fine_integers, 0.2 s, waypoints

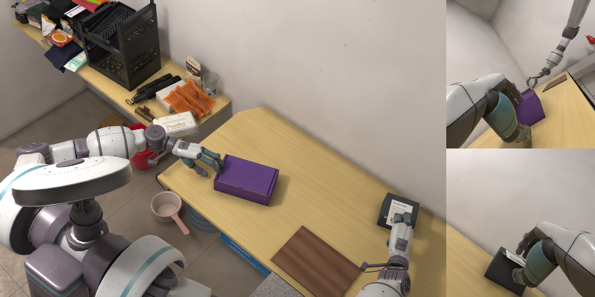R 814 -630 985, 77 16 -62, 61 12 79, 34, tips 22 30 153, 33 84 154, 9 84 154. L 645 56 954, 19 -70 -69, -18 67 -72, 60, tips 21 -18 153, 30 -98 155, 6 -99 154. Base. Camera -294 -599 2486, 53 34 -77, 57 -82 3
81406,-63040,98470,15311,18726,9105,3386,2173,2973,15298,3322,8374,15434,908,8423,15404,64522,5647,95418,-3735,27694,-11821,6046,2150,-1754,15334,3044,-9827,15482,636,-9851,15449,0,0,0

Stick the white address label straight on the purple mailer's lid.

82026,-62934,98384,15321,18726,9079,3238,2217,3733,15154,3320,8063,15391,908,8107,15310,64488,5647,94339,-3781,27891,-11516,4547,2138,-1764,15333,3036,-8759,15386,652,-9150,15334,-7,3,-2
